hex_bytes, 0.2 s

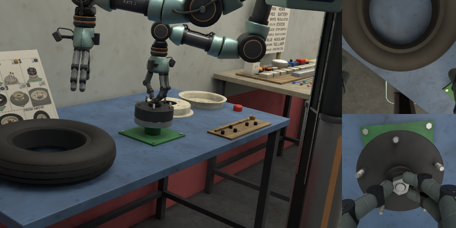R -22 381 1578, 0 100 0, 76 0 -65, 12, tips 0 -15 144, 12 12 146, -12 16 147. L -222 272 1237, 0 100 0, -3 0 100, 126, tips 0 75 145, 12 -74 147, -12 -74 147. Base. Camera 528, 2 27 96, 100 -9 0

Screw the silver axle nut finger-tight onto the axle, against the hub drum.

80A8018027FD80194DFFF8008447D98007D07E58007BE7DB800800800800800800000800800800800800800800800800800800800
